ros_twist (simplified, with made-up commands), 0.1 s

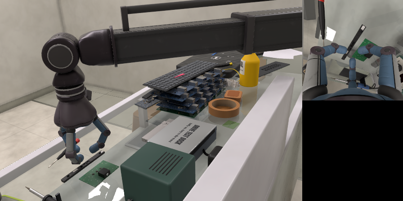R 699 -675 35, 0 0 -100, 1 100 0, 29, tips 0 -23 133, 19 11 132, -20 11 132. Camera 1038 -217 400, -74 -54 -40, -56 82 -7

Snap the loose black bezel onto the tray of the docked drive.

twist: {linear: {x: 0.000, y: 0.000, z: 0.000}, angular: {x: 0.00, y: 0.00, z: 0.00}}
gripper: {position: 0.030}
thumb: {thumb_x: 0.000, thumb_y: 0.000, thumb_z: 0.000}
index: {index_x: 0.000, index_y: 0.000, index_z: 0.000}
middle: {middle_x: 0.000, middle_y: 0.000, middle_z: 0.000}
